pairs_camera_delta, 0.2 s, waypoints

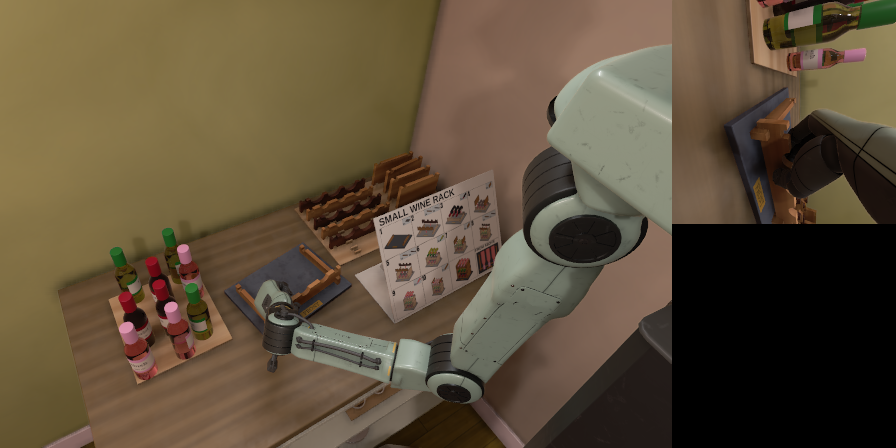R -117 206 1156, 43 11 90, -78 -45 43, 6, tips 19 43 148, 30 70 149, 8 67 150, -13 52 68. Base. Camera 1012, 6 -71 -70

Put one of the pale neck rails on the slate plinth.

position x=+0 y=+2 z=+1 grip=-6 thumb thumb_x=-2 thumb_y=+21 thumb_z=-8 index index_x=+0 index_y=-8 index_z=-3 middle middle_x=-1 middle_y=-13 middle_z=-6 ring ring_x=+0 ring_y=-1 ring_z=+0 | base forward=+0 left=+0 turn_left=+0.0
